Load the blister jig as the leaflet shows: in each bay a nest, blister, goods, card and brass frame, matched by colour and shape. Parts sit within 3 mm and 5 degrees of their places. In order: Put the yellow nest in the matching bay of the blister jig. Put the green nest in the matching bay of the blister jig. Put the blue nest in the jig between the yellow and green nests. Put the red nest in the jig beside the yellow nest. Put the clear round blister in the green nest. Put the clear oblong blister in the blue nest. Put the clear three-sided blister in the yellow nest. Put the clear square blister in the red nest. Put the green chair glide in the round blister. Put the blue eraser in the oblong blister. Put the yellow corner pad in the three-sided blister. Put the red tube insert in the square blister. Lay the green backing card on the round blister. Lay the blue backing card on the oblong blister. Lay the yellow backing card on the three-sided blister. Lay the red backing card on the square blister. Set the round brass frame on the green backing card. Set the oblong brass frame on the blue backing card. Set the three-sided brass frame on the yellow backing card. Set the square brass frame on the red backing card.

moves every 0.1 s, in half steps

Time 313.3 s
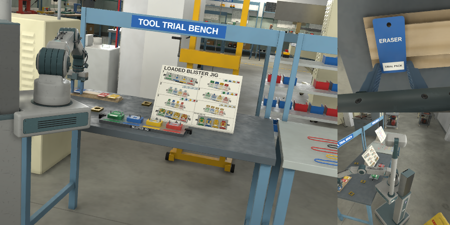C515 R381641825500600500597500477045e385553742

R500496500500500500492
R503480497
R508460490
R525450467
R544452440
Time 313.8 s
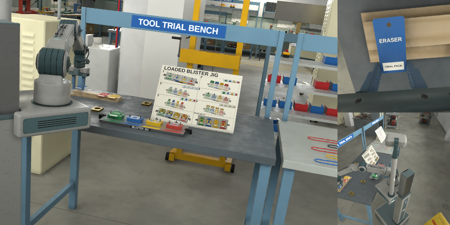C515 R385633820500600500597500477045e386543740

R563460417e520380458
R573470403
R576480398
R579486397498498499500
R579490397
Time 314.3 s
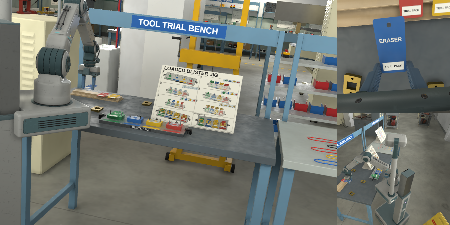C515 R405627794500600501597500478045e394515727

R577494396
R577496396
R579496397
R579498397
R578500399
